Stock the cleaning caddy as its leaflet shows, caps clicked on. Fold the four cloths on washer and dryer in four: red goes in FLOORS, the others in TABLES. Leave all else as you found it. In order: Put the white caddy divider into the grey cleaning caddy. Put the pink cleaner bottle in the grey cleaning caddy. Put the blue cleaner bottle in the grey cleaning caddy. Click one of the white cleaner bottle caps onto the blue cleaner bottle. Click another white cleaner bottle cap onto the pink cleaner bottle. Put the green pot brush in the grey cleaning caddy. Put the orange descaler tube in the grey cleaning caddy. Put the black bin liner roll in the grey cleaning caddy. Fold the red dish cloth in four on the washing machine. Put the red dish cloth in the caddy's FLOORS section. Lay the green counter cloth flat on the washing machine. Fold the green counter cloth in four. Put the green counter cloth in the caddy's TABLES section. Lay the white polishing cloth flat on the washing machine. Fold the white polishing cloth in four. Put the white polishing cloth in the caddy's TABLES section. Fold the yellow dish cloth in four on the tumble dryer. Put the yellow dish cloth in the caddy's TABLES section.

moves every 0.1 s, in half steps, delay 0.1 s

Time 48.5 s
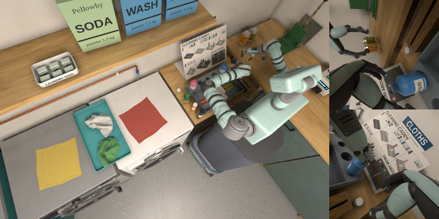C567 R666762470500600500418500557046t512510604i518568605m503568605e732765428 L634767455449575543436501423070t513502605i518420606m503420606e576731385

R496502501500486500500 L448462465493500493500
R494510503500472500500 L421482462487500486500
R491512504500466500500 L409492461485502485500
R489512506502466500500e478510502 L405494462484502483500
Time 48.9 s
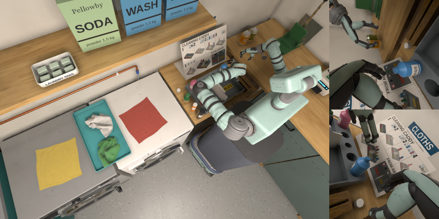C567 R665764471500600499410500544046t512510604i518568605m503568605e731766428 L621760448455581538436500423070t513502605i518420606m503420606e563728380

R491512506502466500500e476510505 L407494463484502483500
R493514505500466500500e481504508 L409492463484502483500
R493514505500466500500e483502509 L409492463484500483500
R493512505500468500500e482498512 L407492463484500483500
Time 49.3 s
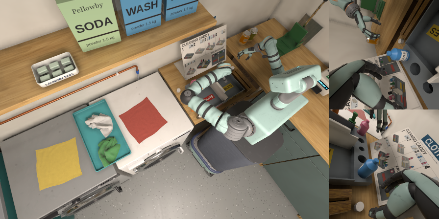C567 R663768473500600500402500519046t512510604i518568605m503568605e727767429 L601760440467590529434500425070t513502605i518420606m503420606e545727367

R493512505500468500500e482498514 L407494461484502483500
R493512505502466500500e483496516 L407494461484502483500
R491514504502466500500e483494516 L407494463484502483500
R491512506500466500500e481492516 L410496465485502485500
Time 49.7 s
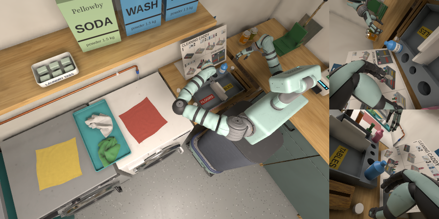C567 R661772475500600500400500493046t512510604i518568605m503568605e723767432 L581759431479596519433500426070t513502605i518420606m503420606e532725350

R493512505500466500500e479492518 L419510471488502488500
R493512505502468500500e481490518 L429528479490502490500
R493514505502468500500e481488518 L433536482490502490500
R495516505500468500500e479490516 L434536484490502490500
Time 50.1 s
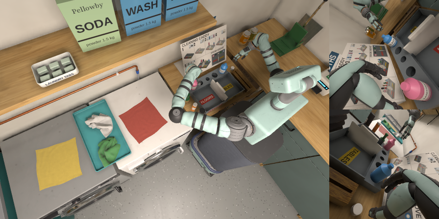C567 R659775476500600500405500468046t512510604i518568605m503568605e720765435 L564763426489599511432500427070t513502605i518420606m503420606e527725338

R496528503500480500500e478506502 L434538484490502492500
R498542500e481522487 L433538482490502492500
R499548496e482528479 L433536482490502492500
R501548496e480528480 L438538484492500491500
